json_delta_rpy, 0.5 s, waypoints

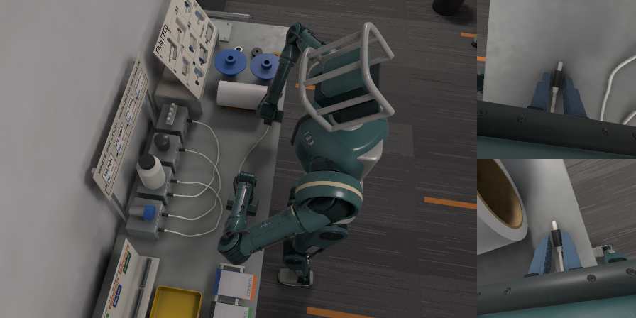R 250 -346 15, -5 -45 -89, -99 11 0, 17. L 305 162 16, 4 47 -88, 99 -11 -1, 20. Base. Camera 212 713 1532, 8 -48 -87, -99 -16 0

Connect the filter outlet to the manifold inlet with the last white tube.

{"right": {"position": {"x": -0.6, "y": 3.4, "z": 5.5}, "rotation": {"roll": 0.0, "pitch": 0.2, "yaw": -0.1}, "grip": 0.00}, "left": {"position": {"x": 0.2, "y": -3.2, "z": 6.5}, "rotation": {"roll": 0.0, "pitch": 0.1, "yaw": -0.2}, "grip": 0.00}, "base": {"forward": -0.1, "left": 0.0, "turn_left": 0.0}}
